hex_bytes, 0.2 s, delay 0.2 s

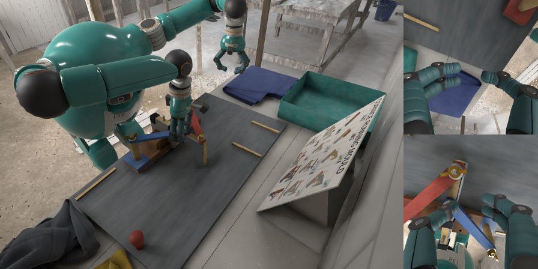R -65 529 587, -1 100 0, -33 0 -94, 37, tips 0 -29 146, 12 26 147, -12 25 146. L 105 483 889, -1 100 -1, -96 -1 28, 28, tips 0 24 129, 12 -22 131, -12 -22 131. Base. Camera 686, -1 67 74, 100 2 0

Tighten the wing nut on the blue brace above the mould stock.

79777F805800808730B9E800800800800800800800800800800800800800800800C56800800800800800800800800800800800800
